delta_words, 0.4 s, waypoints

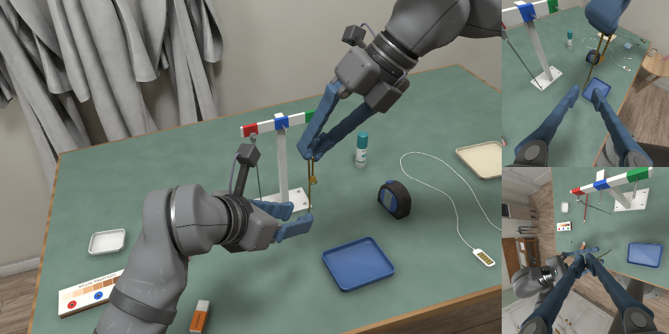R 52 392 497, -61 79 -4, 71 58 40, 2. L 21 508 465, 57 62 54, 70 -1 -72, 26. Camera 687, -6 64 76, 100 10 0

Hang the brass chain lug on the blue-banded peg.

R right 0 open 3 L right 1 down 1 tipaway 0
